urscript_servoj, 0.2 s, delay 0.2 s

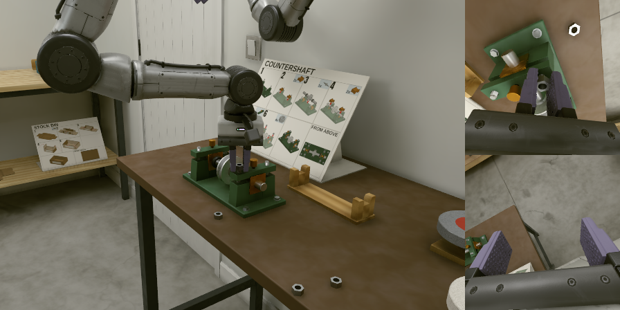R joints 35 1 8 94 48 -108 127, 593 -162 455, 25 72 -64, 94 -34 -1, 94. L joints 14 30 -109 117 4 -85 72, 25 85 107, 0 0 -100, 56 83 0, 16. Torso joints 754. Base. Camera -651 594 437, 76 -55 -34, -58 -81 2
servoj([0.6140, 0.0130, 0.1334, 1.6486, 0.8327, -1.8864, 2.2234]) # right
rq_move(0) # right
servoj([0.2466, 0.5185, -1.9064, 2.0497, 0.0710, -1.4834, 1.2642]) # left
rq_move(211) # left
set_torso([0.754])
set_base([0.000, 0.000, 0.0000])

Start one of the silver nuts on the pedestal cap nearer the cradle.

servoj([0.6145, 0.0132, 0.1339, 1.6498, 0.8334, -1.8885, 2.2250]) # right
servoj([0.4957, 0.3993, -2.2094, 2.0522, 0.1791, -1.4483, 0.6282]) # left
rq_move(254) # left
set_torso([0.753])
